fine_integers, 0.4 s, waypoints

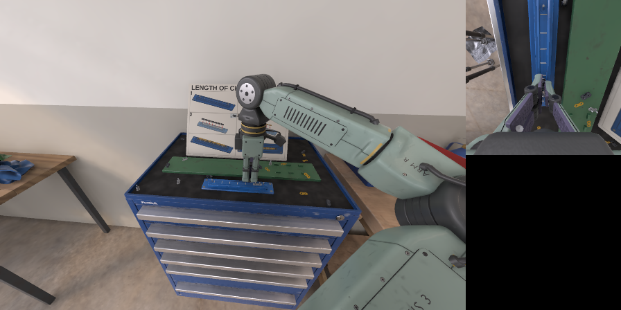R 619 -44 49, 0 0 -100, 100 -7 0, 3. Base. Head 1 32. Camera 245 2 361, 84 2 -54, 2 -100 0
61859,-4403,4921,23004,21367,-29,272,0,0,0,193,5646

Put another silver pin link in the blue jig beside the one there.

61856,-4412,3751,23139,21489,37,0,0,0,0,193,5646
